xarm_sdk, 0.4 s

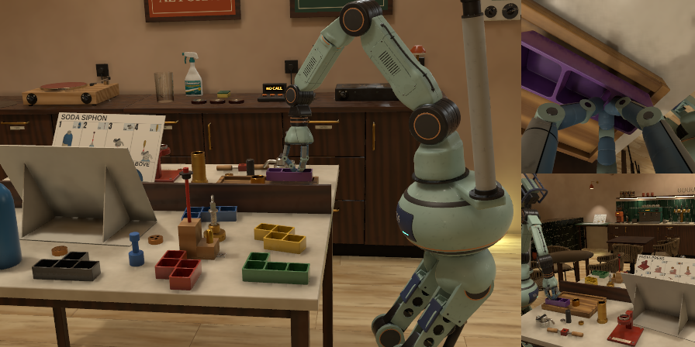R 338 -268 917, 4 15 -99, -97 25 0, 0, tips 0 -14 145, 5 0 146, -4 0 146. Base. Camera 629 1776 1493, -8 -96 -27, -100 9 -4
arm.set_servo_cartesian([338.3, -267.9, 917.1, -179.9, 8.9, -104.4])
arm.set_gripper_position(0)
arm.move_thumb(0.0, -14.0, 145.1)
arm.move_index(5.3, 0.1, 145.8)
arm.move_middle(-4.4, 0.1, 145.7)
base.move(0.0, 0.0, 0.0)

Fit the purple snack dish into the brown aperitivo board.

arm.set_servo_cartesian([337.5, -267.5, 907.3, -179.8, 8.9, -104.4])
arm.set_gripper_position(155)
arm.move_thumb(0.0, 6.1, 133.7)
arm.move_index(-24.7, -14.9, 118.8)
arm.move_middle(23.8, -13.7, 120.5)
